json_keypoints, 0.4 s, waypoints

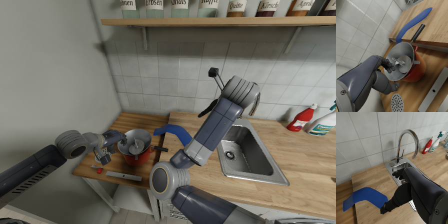R 547 -162 1205, 39 39 -84, 60 -80 -9, 96, tips 15 -12 123, 21 106 124, 4 106 125, -13 107 122, -28 104 102. L 464 274 1029, 21 13 -97, -86 50 -12, 38, tips 15 -20 125, 24 -72 126, 6 -72 125, -10 -41 66, -21 -39 60. Base. Camera 121 6 1507, 81 4 -59, 5 -100 0
{"right": {"points": [500.7, -208.5, 1305.4, 512.3, -115.8, 1210.3, 581.7, -208.2, 1199.5], "thumb": [14.9, -12.0, 123.1], "index": [21.1, 105.6, 124.2], "middle": [3.9, 106.3, 125.3], "ring": [-12.6, 106.7, 121.6], "little": [-28.2, 104.3, 102.2]}, "left": {"points": [439.3, 258.3, 1145.1, 439.4, 288.3, 1025.4, 488.9, 259.7, 1032.1], "thumb": [15.2, -19.8, 124.5], "index": [23.6, -72.3, 125.5], "middle": [6.4, -72.4, 125.3], "ring": [-9.8, -40.6, 65.9], "little": [-21.1, -39.4, 59.6]}, "base": [0.0, 0.0, 0.000]}

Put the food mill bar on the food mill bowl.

{"right": {"points": [500.5, -208.6, 1305.4, 512.2, -115.9, 1210.3, 581.6, -208.2, 1199.6]}, "left": {"points": [416.8, 289.5, 1138.7, 398.4, 303.4, 1017.8, 451.5, 290.0, 1020.6], "thumb": [15.2, -21.9, 124.4], "index": [23.6, -71.3, 125.6], "middle": [6.4, -71.5, 125.3], "ring": [-9.8, -39.7, 65.9], "little": [-21.1, -38.4, 59.6]}}
